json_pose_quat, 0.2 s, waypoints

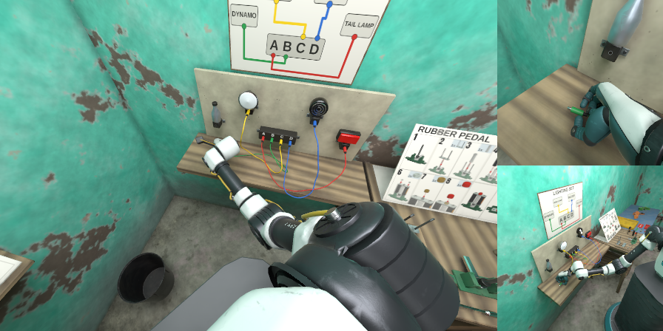R 623 -328 -4, 31 27 -91, 74 -67 5, 9, tips 18 31 105, 18 65 108, 6 44 74, -10 41 66, -21 39 59. Base. Head -41 48. Camera 69 -54 639, 48 -43 -76, -65 -76 2
{"arm": {"position": [0.623, -0.328, -0.004], "rotation": [0.061, -0.892, -0.400, -0.201], "gripper": 0.009, "thumb": [0.018, 0.031, 0.105], "index": [0.018, 0.065, 0.108], "middle": [0.006, 0.044, 0.074], "ring": [-0.010, 0.041, 0.066], "little": [-0.021, 0.039, 0.059]}, "base": [0.000, 0.000, 0.000], "head": [-0.709, 0.839]}

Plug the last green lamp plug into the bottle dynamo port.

{"arm": {"position": [0.622, -0.328, -0.007], "rotation": [0.059, -0.895, -0.394, -0.201], "thumb": [0.017, 0.031, 0.106], "index": [0.018, 0.062, 0.108], "ring": [-0.010, 0.040, 0.065]}, "head": [-0.703, 0.836]}
